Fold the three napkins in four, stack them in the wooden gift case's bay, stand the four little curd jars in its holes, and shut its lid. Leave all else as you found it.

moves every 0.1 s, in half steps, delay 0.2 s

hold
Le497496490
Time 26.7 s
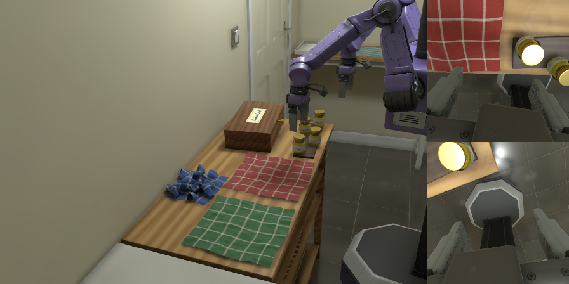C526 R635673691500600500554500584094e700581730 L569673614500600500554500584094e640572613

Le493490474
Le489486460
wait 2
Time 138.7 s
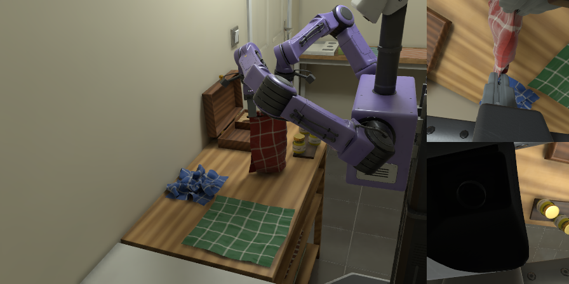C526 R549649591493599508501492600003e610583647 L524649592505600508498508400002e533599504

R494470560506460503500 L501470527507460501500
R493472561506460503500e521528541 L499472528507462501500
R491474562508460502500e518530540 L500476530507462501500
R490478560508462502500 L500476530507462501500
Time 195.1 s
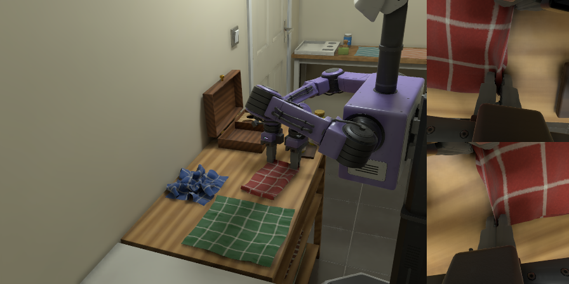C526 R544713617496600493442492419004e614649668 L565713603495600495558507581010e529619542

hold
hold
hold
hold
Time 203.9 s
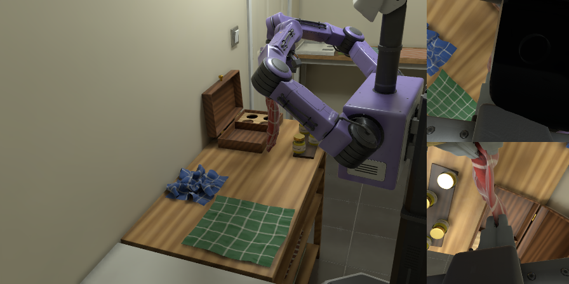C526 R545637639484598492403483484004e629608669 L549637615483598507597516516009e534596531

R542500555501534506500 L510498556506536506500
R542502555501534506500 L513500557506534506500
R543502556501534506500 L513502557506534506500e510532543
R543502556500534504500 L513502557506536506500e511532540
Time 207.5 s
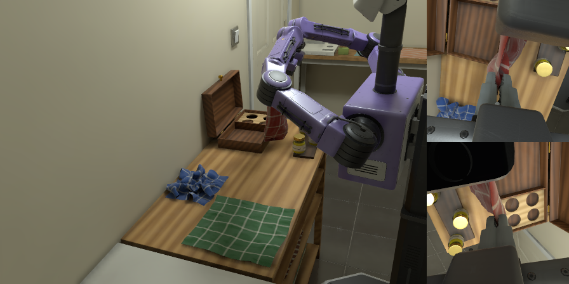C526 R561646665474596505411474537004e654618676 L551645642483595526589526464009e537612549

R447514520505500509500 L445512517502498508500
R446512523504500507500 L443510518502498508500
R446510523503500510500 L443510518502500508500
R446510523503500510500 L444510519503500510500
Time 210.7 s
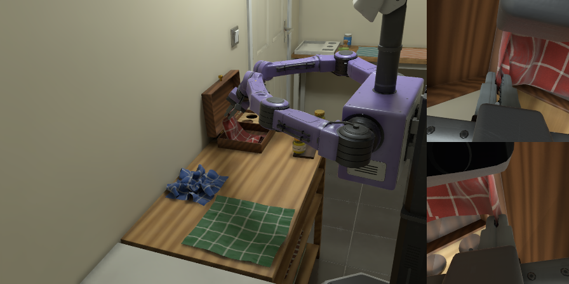C526 R512680685443580517426441530004e627633675 L502679661452579539574560470009e539635556

hold
R501500502500500500500
hold
hold
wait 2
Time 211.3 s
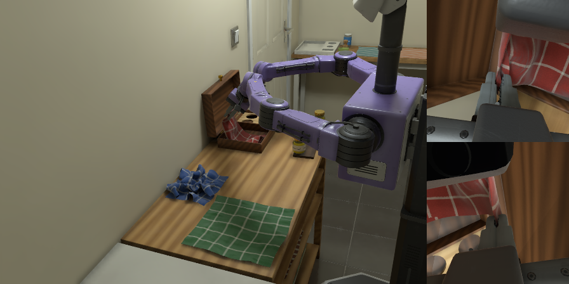C526 R512680685443580518426440530004e627633675 L502680661452579539574560470009e539635556

R504504500501500497500 L502502495499498498500
R510506497499500494500 L507504492497498495500
R518510492497500490500 L517508489495498491500
R524512486495500487500 L522512486493496488500
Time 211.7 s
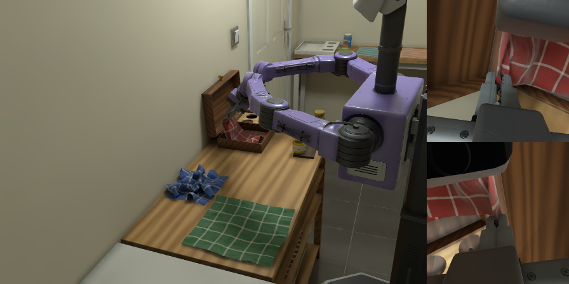C526 R512681685444581518425441530004e627633675 L503680661453579538575559470009e539635556

R530514484494500485500 L529516482491496484500
R533516482493500483500 L532520480490496483500
R535520481492500482500 L534522479490498483500
R535524481492500482500 L534526479490498483500
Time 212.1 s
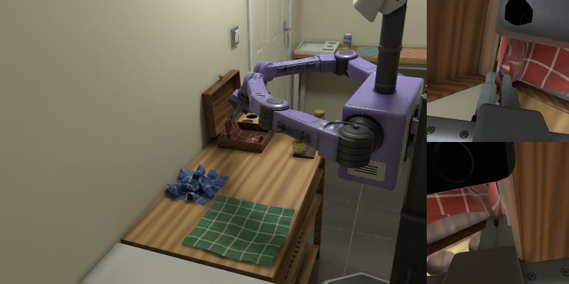C526 R516683682449585515421447532004e628632675 L507682659458584535579552468009e538635556

R534526479492500482500 L533528482490498483500
R533528482494500481500 L531528483492498482500
R533528482494500481500 L531528483492500482500e494516497
R531530483494500481500 L531528483493500483500e494518497
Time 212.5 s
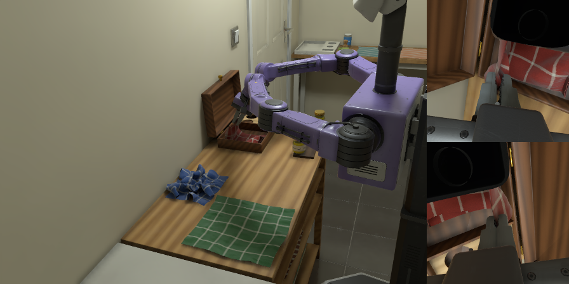C526 R522687679458590512417457534004e629631675 L512686656466589530584543467009e538636556

R531530483493500483500 L531530483493500483500e494520494
R530532484493500483500 L530532484493500483500
R529532486493500483500 L528532484493500483500
R529534486493500483500 L528534484493500483500
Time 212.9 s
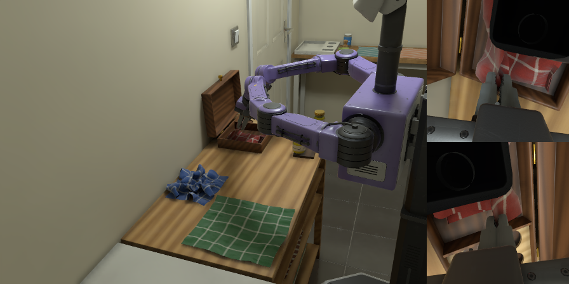C526 R526691677467594508413466536004e628631675 L517691653475593527587534465009e537639555

R527534487493500483500e497510499 L526534485494500485500
R527536487493500483500e497512499 L526534485494500485500
R525536488493500483500e495512498 L525534488493500483500
R525536488493500483500e492510498 L525536488493500483500
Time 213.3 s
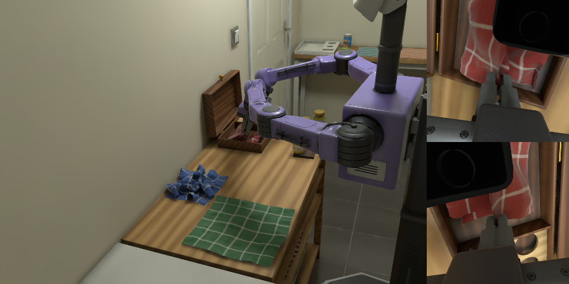C526 R531697675475597504410475537004e628632675 L521696651483596524590525464009e537641554

R524536489495500482500e486510496 L524536489493500483500
R522536490495500482500 L524536489493500483500
R520536491493500483500 L519536489493500483500
R517534493494500485500 L517534490494500485500
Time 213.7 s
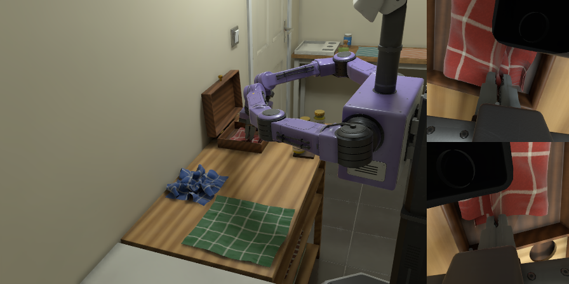C526 R535702673484599501409485537004e626634674 L525702649492598520592515463009e538644555

R513528495495500487500 L512528493495500487500
R510522497497500490500 L509522495496500489500
L505512497
R503506498498500497500
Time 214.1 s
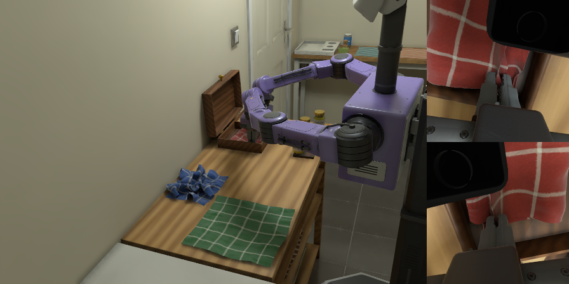C526 R537707672491600498408493538004e624635674 L527707648499599517593507463009e539647556

R502502499 L502502499
hold
hold
hold
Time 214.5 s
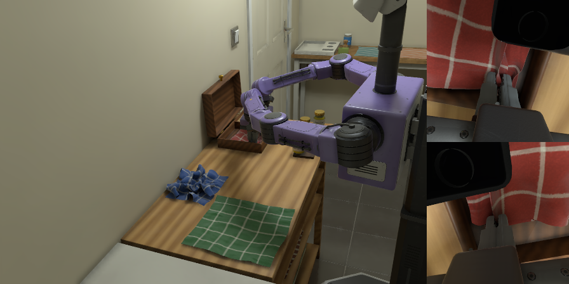C526 R537708672493600497408494538004e623636673 L528708648501599516593505463009e540647556

hold
hold
hold
hold
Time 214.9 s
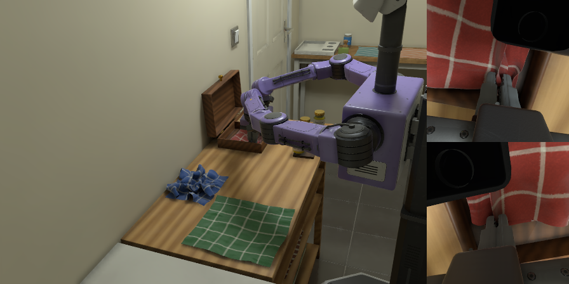C526 R537708672493600497408494538004e623636673 L528708648501599516593505463009e540647556

hold
hold
hold
hold
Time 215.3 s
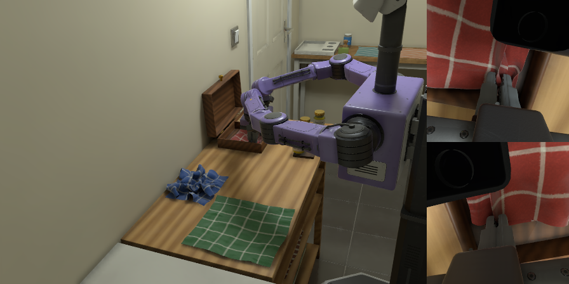C526 R537708672493600497408494538004e623636673 L528708648501599516593505463009e540647556

hold
R502500499502500499510 L502500499500500500508
R503500498500500500511 L503500498500500500510
R505500497 L505500497500500500505
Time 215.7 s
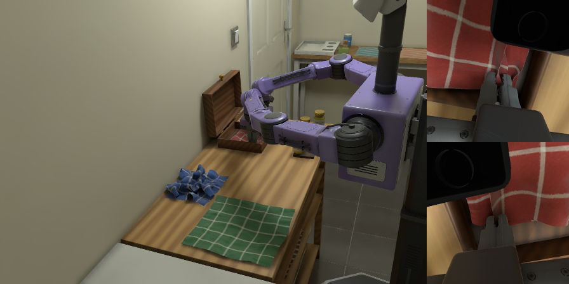C526 R537708672493600497408494538014e623636673 L528708648501599516593505463010e540647556

R505500497500500500508 L505500497500500500504
R505500497 L505500497
R505500497 L505500497
hold
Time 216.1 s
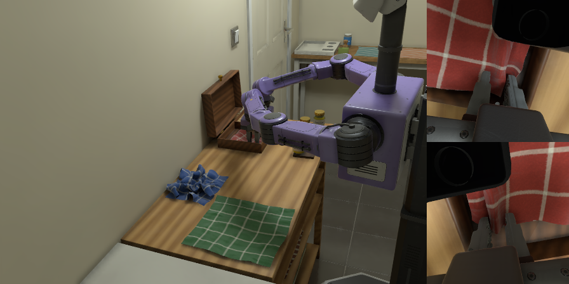C526 R538708671493600497408494538023e624635674 L528708648501599516593505463023e539647556

hold
L502498499
hold
hold
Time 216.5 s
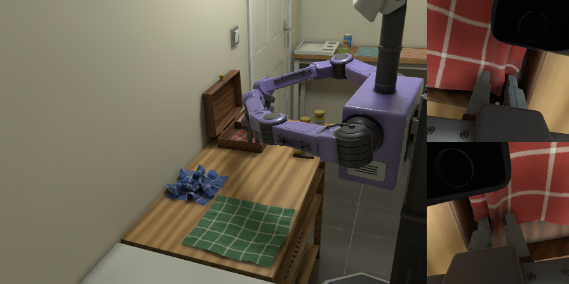C526 R538708671493600497408494538023e624635674 L529708648501599516593505463023e539647555

hold
L500500500
hold
R502492499 L500494500
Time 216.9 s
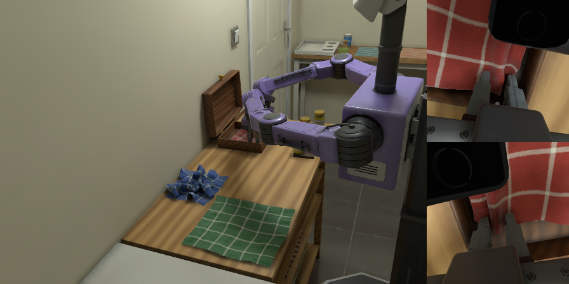C526 R538708671493600497408494538023e624635674 L529708648501599516593505463023e539647555

R502480499 L502480499
R502460499 L502462499
R503442498 L502442499e493476495
R506428490499500498503e510474501 L502428487498502501503e483470486
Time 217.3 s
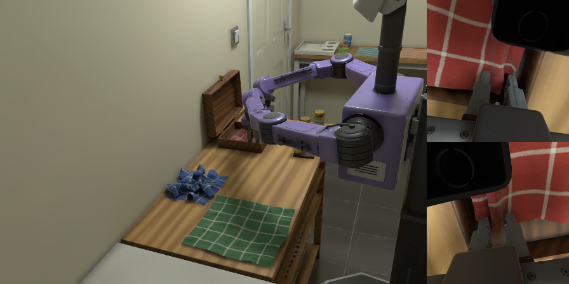C526 R539706671493600497408494538023e625634674 L529706648501599516593505463023e538646555

R508422477e510472501 L503420469497502499500e466468471
R511426462498500497506 L501424444496502500504e450468455
R515436448 L500438422493502499500e440472437
R516448438498502497504 L500452404490502499504e437474427
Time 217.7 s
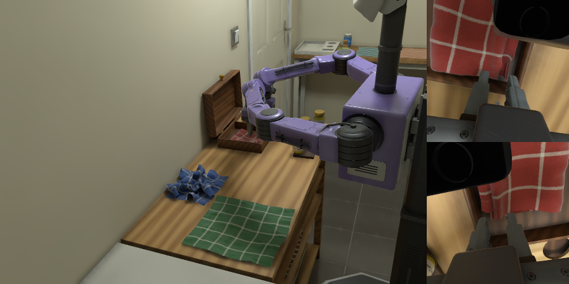C526 R540696669493600497408495538030e626631674 L530696645501599516593505462030e536642554

R520460432497502495500 L499464395490502499500e438480418
R519468430499504494503 L498470394487502498503e446482418
R518476429 L497476392487504498500
R515482428500504496503 L496480390488504500503
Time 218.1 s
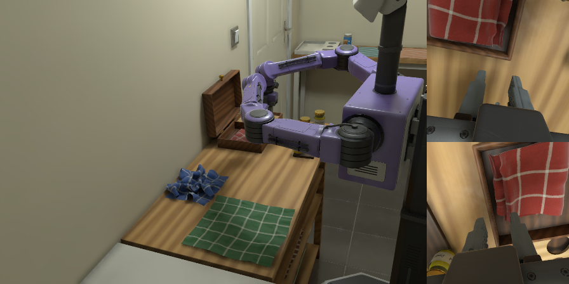C526 R542687659495600496408497539037e628625674 L529687629501599511592503461037e524638539

R514486426 L494486389490504499500
R511490425500504496500e486488492 L491492388491504500500e465488407
R508496424 L486498389493504499500e470496409
R506500424501504497500 L485502390493504499500e475500406
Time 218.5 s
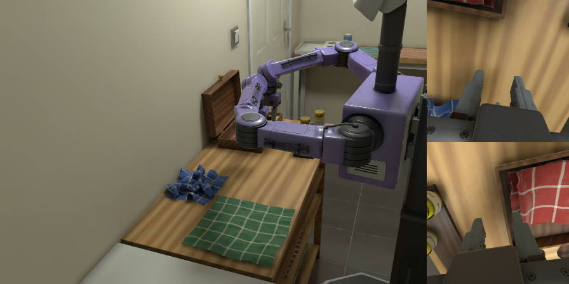C526 R544685647497600496409499541040e626622673 L528684612501600506591502459040e517634526

R504504425502504499500 L483506391495504498500e480502401
R503508423502506499503 L481510392496506500503e485506403
R502510421502506499500 L481512392496506500500e490506400
R501512419502506499500 L479512393496506500500e496510402
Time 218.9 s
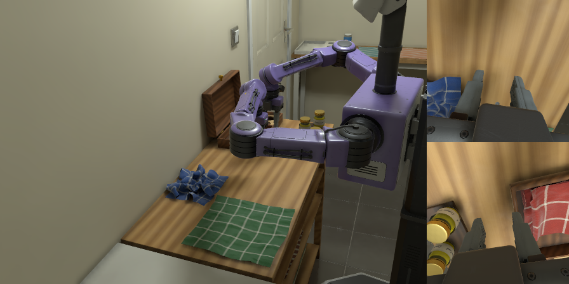C526 R545685635498600497410500543043e622621671 L525685595501600504590501457043e513635510

R501512419503506498500 L479512393494506501500
R501510419 L481512396496506500500
R502508426503504498500 L482512402496506500500
R503508435502504499503 L485510415496504500500
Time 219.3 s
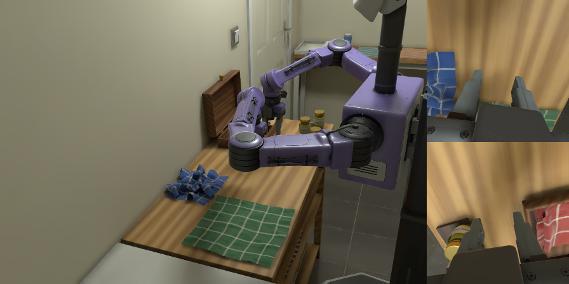C526 R545687623499600499411500546043e616618667 L522686579500600502589501454043e513636494

R500506447 L487508432496504500500e511510437
R501506465 L492506452e510508456
R501504481500502500500
L498502488
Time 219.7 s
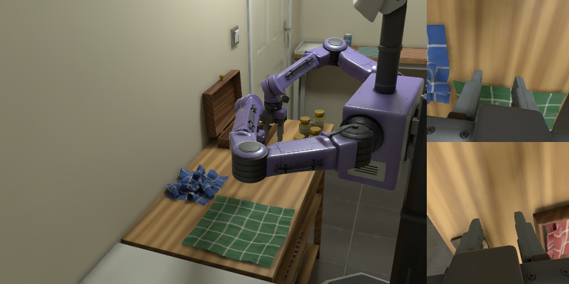C526 R545688614500600500412500547046e612617664 L520688568500600500588500452043e514636485

hold
hold
hold
hold
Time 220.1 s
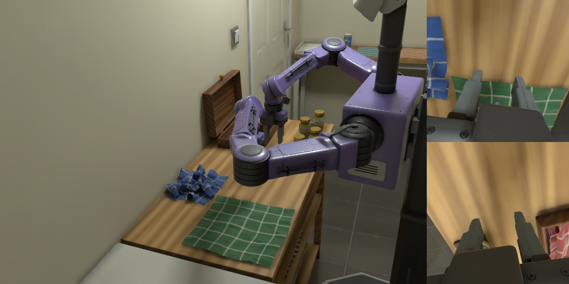C526 R545688613500600500412500548046e610616663 L519688565500600500588500452043e515637482

hold
hold
hold
hold
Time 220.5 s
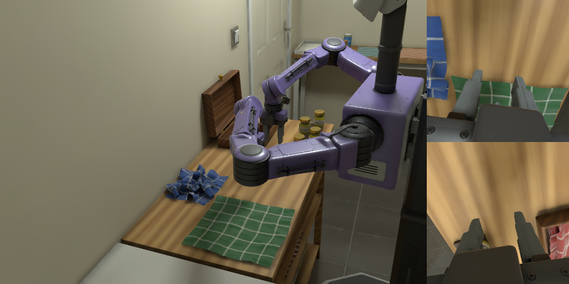C526 R545688612500600500412500548046e610616663 L519688565500600500588500452043e515637482

B500500503
B500500516
B500500534
R498498497 L500500496 B500500550
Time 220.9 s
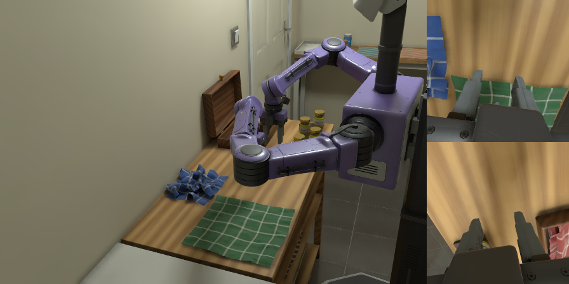C526 R544688611500600500412500547046e609616663 L519688564500600499588500453043e516637480

B500500555
B500500550
B500500535
B500500515
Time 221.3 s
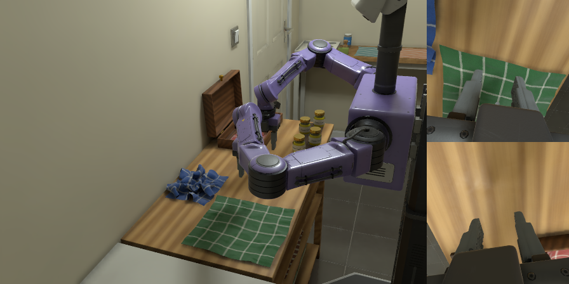C526 R535688597500600500406500533046e591616658 L517688546500600500594500467043e527637463

L501500506
R502502503
hold
hold
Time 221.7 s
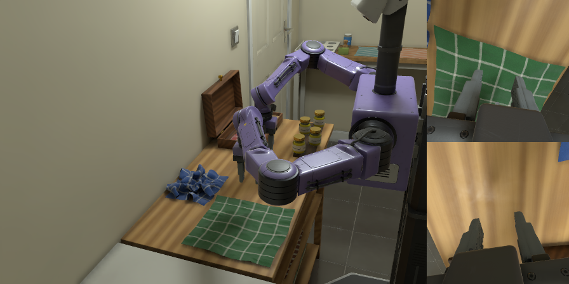C526 R534688595500600500405500531046e588616656 L517688543500600500595500469043e529637460

hold
hold
hold
hold
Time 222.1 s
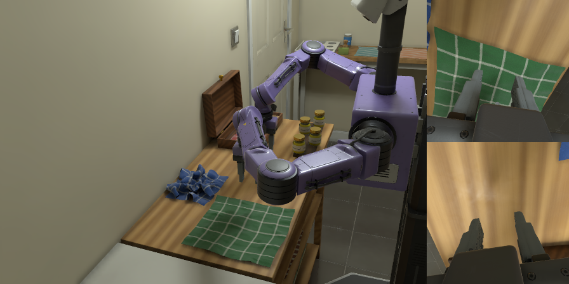C526 R534688595500600500405500531046e588616657 L517688544500600500595500469043e529637461

hold
R498500488 L495500487
R492502473500502500500 L490502474500502500500
R487504452500504500500 L481504453500504500500
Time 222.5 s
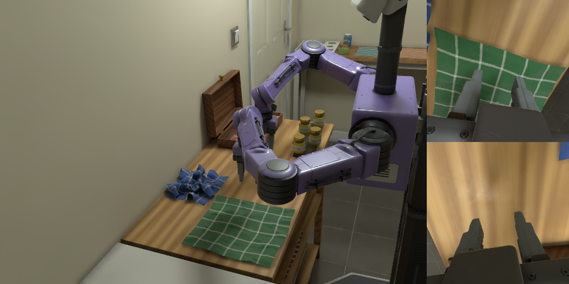C526 R534688595500600500405500531046e588616657 L517688544500600500595500469043e529637461

R482504435 L476506436
R479506416500506500500e452500438 L470506421500506500500
R475506406500506500500e449504428 L465508412500506500500
R474508400500506500500e449506421 L461508405500506500500
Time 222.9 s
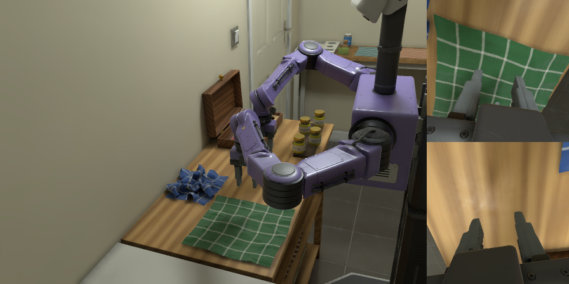C526 R531689586500600500405500533046e583615650 L514689535500600500595500467043e533637453

R473508398498506501500e451508415 L462510402500506500500
R472508396498506501500e456508412 L461508400500508500500
R472508396498508501500e460510410 L461508400
R473510398e464512406 L461510400498506501500
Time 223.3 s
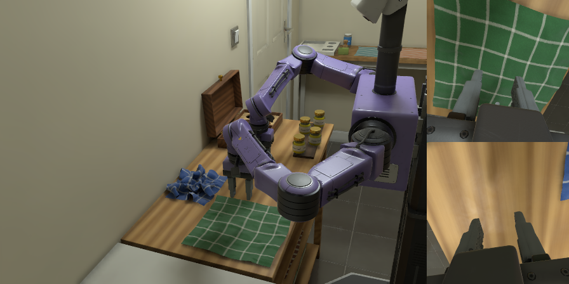C526 R527690570500600500407500536046e574616637 L508690520500600500593500464043e541638443

R473514398500506500500e468520406 L462514402498506501500
R475524402500506500500 L464524406
R475534406 L467534408500504500500
R477546417 L472544417
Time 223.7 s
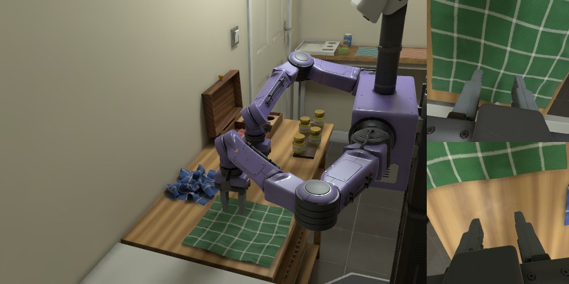C526 R523692554501600500408500539046e569619621 L501692505500600500592500461043e549639436

R479550429 L479548429500502500500
R485548444 L483546445
R488538458 L488538458
R494526476 L493524474
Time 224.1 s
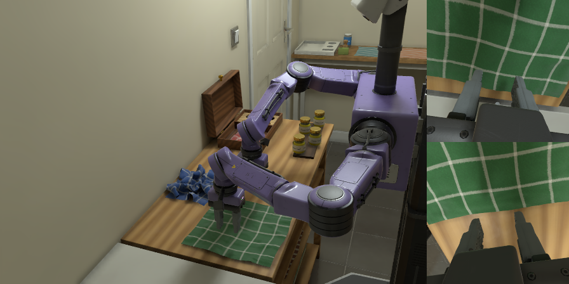C526 R520699543501600500409501540046e567623611 L498699494500600500591500460043e554639432

R496512489
hold
hold
hold
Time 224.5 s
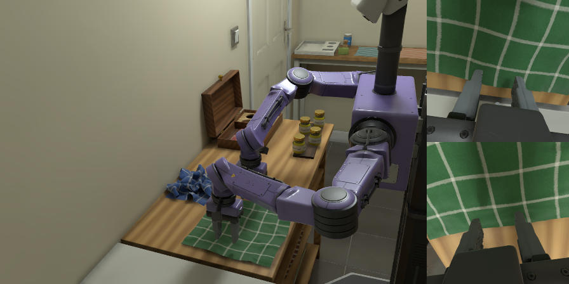C526 R518703539500600500408500540046e566627605 L496703489500600500591500459043e556639431

R500500500
hold
R500502500 L501502502
R500512500e500512504 L501512502
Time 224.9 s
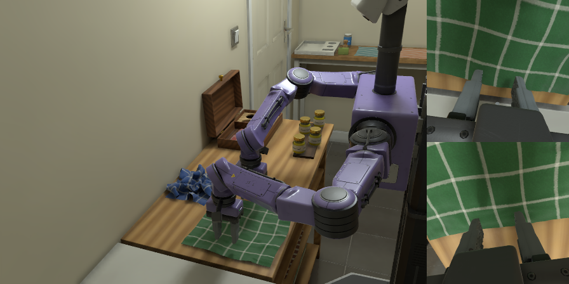C526 R518703539500600500408500540046e566627605 L496703489500600500591500459043e556639431

R500522500e498518501 L499522503
R500534500498502501500e496526500 L498534501
R497540499 L498540501
R500540500 L498540501
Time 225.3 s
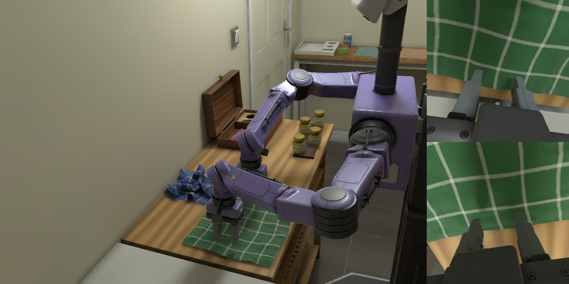C526 R518705539500600500409500540046e566629605 L496705490500600500591500460043e555640431

R500534500 L501534502
R500522500 L501522502
R500512500
hold
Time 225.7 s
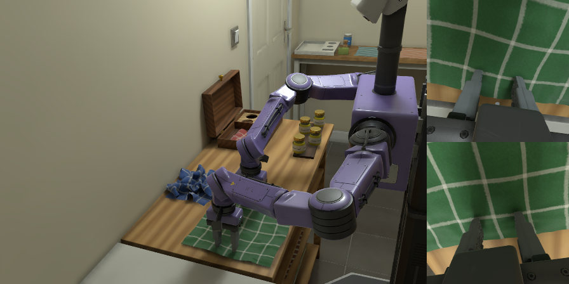C526 R518711538500600499409500541046e565632604 L496711490500600500591500460043e555641432

hold
L500500500
hold
hold
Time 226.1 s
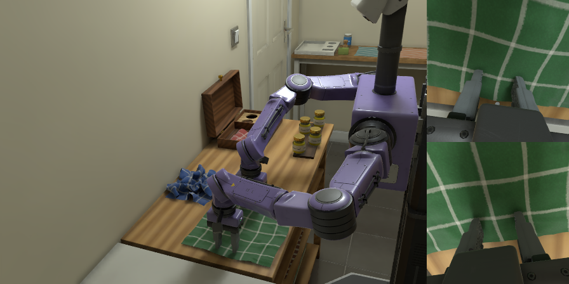C526 R518712538500600499409500541046e565633604 L496712490500600500591500459043e555641432

hold
R500502500 L500502500
R500504500 L500504500
R500506500 L500506500
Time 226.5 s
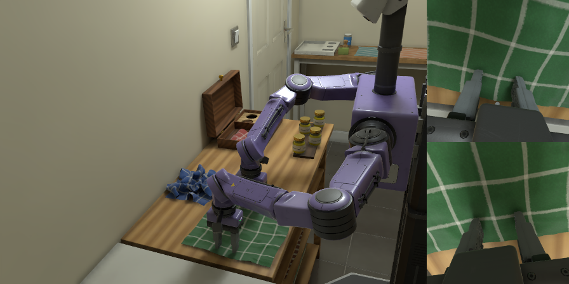C526 R518712538500600499409500541046e565633604 L496712490500600500591500459043e555641432

R500508500500500500495 L500508500
R501508502 L500508500
R501508502 L500508500
R501508502 L500506500
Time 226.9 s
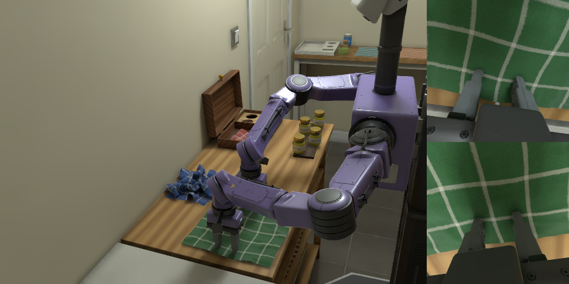C526 R518713538500600499409500541041e565633604 L496713490500600500591500459043e554641432

R500508500 L500508500500500500497
R500510500
R500508500 L500506500500500500500
hold
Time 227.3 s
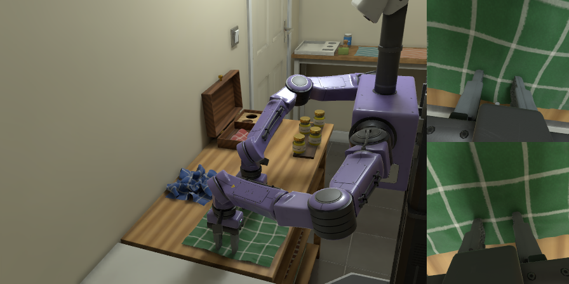C526 R518713538499600499409500541041e565633604 L496713490500600500591500459040e554641432

R500506500500500500496 L500506500500500500496
hold
hold
hold
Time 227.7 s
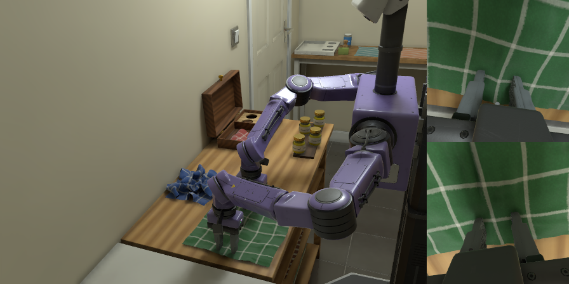C526 R518713538500600499409500541037e565633604 L496713490500600500591500459036e554641432

R498508501500500500496 L498506501500500500496
hold
R498506501500500500495 L498506501500500500496
hold
R498506501500500500496 L500506500500500500495
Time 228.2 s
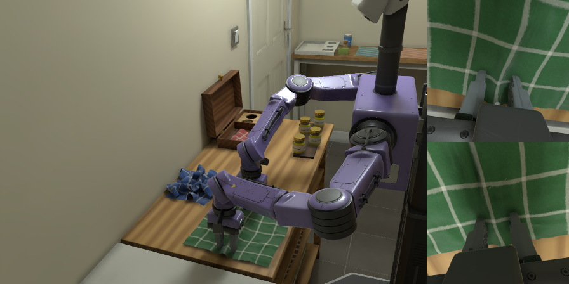C526 R518713538500600499409500541029e565633604 L496713490500600500591500459029e554641432

hold
R498508501500500500496 L500506500500500500496
hold
R498506501500500500496 L497506499500500500496
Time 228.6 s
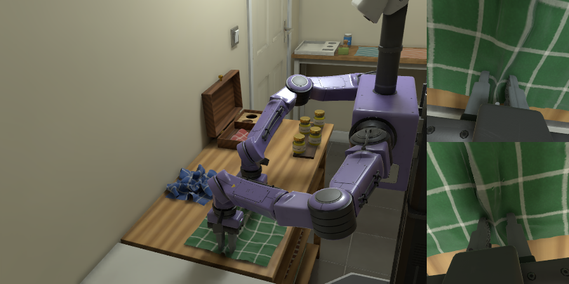C526 R518713538500600499409500541022e565633604 L496713490499600500591500459021e554641432

hold
R498506501500500500496 L497506499502500499496
hold
R498508501500500500495 L500506500500500500496
